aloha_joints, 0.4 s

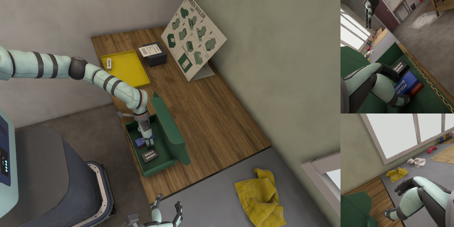R joints -1 59 1 139 43 -67 141, 456 -286 969, 59 66 -47, 67 -72 -16, 47, tips 13 10 104, 18 69 106, 3 69 105. L joints 57 28 -51 87 91 -73 -6, 485 -14 819, 0 0 -100, -14 99 0, 44, tips 12 -11 105, 17 -67 105, 4 -68 106. Torso joints 229. Base. Camera 365 -293 1557, 32 41 -85, 90 -42 14
[0.999, 0.495, -0.896, 1.526, 1.592, -1.275, -0.107, 0.55, 0.012, -0.011, 0.105, 0.017, -0.067, 0.105, 0.004, -0.068, 0.106, -0.017, 1.033, 0.024, 2.431, 0.745, -1.168, 2.454, 0.58, 0.013, 0.010, 0.104, 0.018, 0.069, 0.106, 0.003, 0.069, 0.105, 0.229, 0.000, 0.000, 0.000]

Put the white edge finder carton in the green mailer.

[1.053, 0.659, -0.871, 1.807, 1.651, -1.365, 0.157, 0.56, 0.013, -0.010, 0.105, 0.017, -0.068, 0.105, 0.004, -0.068, 0.106, -0.016, 1.032, 0.023, 2.433, 0.744, -1.171, 2.456, 0.58, 0.013, 0.009, 0.104, 0.018, 0.068, 0.106, 0.003, 0.069, 0.105, 0.229, 0.000, 0.000, 0.000]
